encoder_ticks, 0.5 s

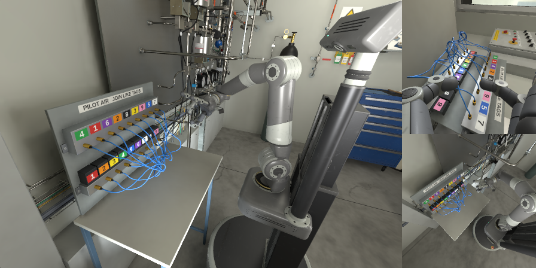R joints -21 4 -57 118 -73 -119 90, 482 17 1022, 28 90 -34, 2 34 94, 38, tips 0 -32 158, 30 125 157, 0 30 160, -30 124 157. Torso joints 511. Camera 97 750 1353, 36 -82 -45, -90 -43 6
1809,2098,1399,3393,1221,692,3067,38,0,-32,158,30,125,157,0,30,160,-30,124,157,511

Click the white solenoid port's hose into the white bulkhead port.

done
